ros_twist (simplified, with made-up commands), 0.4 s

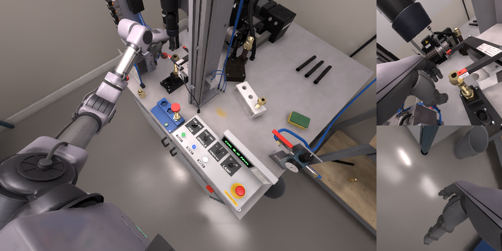R 8 -414 589, -67 -20 -72, 74 -5 -68, 96, tips 15 -12 123, 26 106 124, 5 106 125, -16 106 122, -40 102 103. L 624 521 1052, 18 -5 -98, -98 9 -19, 40, tips 15 -20 124, 23 -74 125, 5 -74 125, -11 -40 66, -27 -38 59. Base. Head 40 68. Camera 204 36 1635, 29 24 -93, 64 -77 0

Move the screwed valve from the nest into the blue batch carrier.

right_twist: {linear: {x: 0.000, y: 0.000, z: 0.000}, angular: {x: 0.00, y: 0.00, z: 0.00}}
right_gripper: {position: 0.096}
right_thumb: {thumb_x: 0.000, thumb_y: 0.000, thumb_z: 0.000}
right_index: {index_x: 0.000, index_y: 0.000, index_z: 0.000}
right_middle: {middle_x: 0.000, middle_y: 0.000, middle_z: 0.000}
right_ring: {ring_x: 0.000, ring_y: 0.000, ring_z: 0.000}
right_little: {little_x: 0.000, little_y: 0.000, little_z: 0.000}
left_twist: {linear: {x: 0.020, y: -0.022, z: -0.052}, angular: {x: -0.49, y: 0.41, z: 0.09}}
left_gripper: {position: 0.040}
left_thumb: {thumb_x: 0.000, thumb_y: 0.000, thumb_z: 0.000}
left_index: {index_x: 0.000, index_y: 0.000, index_z: 0.000}
left_middle: {middle_x: 0.000, middle_y: 0.000, middle_z: 0.000}
left_ring: {ring_x: 0.000, ring_y: 0.000, ring_z: 0.000}
left_little: {little_x: 0.000, little_y: 0.000, little_z: 0.000}
cmd_vel: {linear: {x: 0.000, y: 0.000}, angular: {z: 0.000}}
head: {pan: 0.00, tilt: 0.00}
